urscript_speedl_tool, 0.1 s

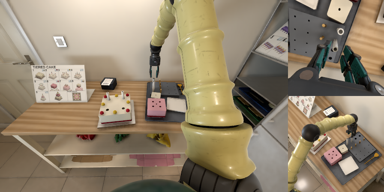R 83 433 839, -1 100 -1, -100 -1 7, 36. Base. Head -37 38. Camera 616, 0 62 78, 100 0 0

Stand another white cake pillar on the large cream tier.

speedl(in_tool([-0.008, -0.002, 0.013, 0.00, 0.00, 0.00]), a=5)
rq_move(172)
set_base([0.000, 0.000, 0.00])
set_head([0.00, 0.00])
